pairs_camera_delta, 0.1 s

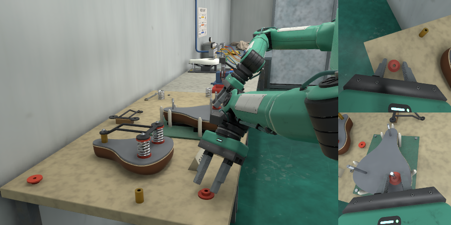R 186 -37 1146, -62 75 24, 0 -31 95, 32. L 90 171 700, -43 90 -11, -64 -21 74, 44. Base. Camera 414, -3 -95 -31

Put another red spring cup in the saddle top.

R: position x=+0 y=+0 z=+0 rotation rx=+0.0 ry=+0.0 rz=+0.1 | L: position x=+0 y=+9 z=+3 rotation rx=+0.0 ry=+0.0 rz=-0.1 | base forward=+0 left=+0 turn_left=+0.0
